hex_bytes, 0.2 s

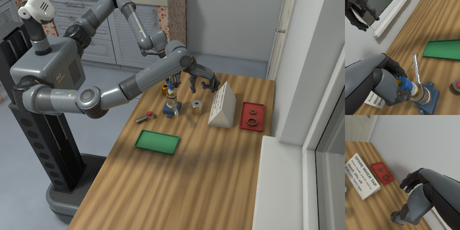R 96 785 957, 2 100 -3, 99 -1 12, 60, tips 17 8 123, 27 85 124, 6 85 125, -13 40 67. L -42 903 1147, 0 100 0, -61 0 79, 27, tips 17 -23 123, 25 -67 125, 6 -67 125, -14 -42 56. Base. Camera 1077, -3 70 72, 100 4 0

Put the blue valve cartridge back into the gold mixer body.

8008008008008008005FF8008008008008008008008008008008008008027FC831800800800DEE800800800800800800800800800800800800800800800
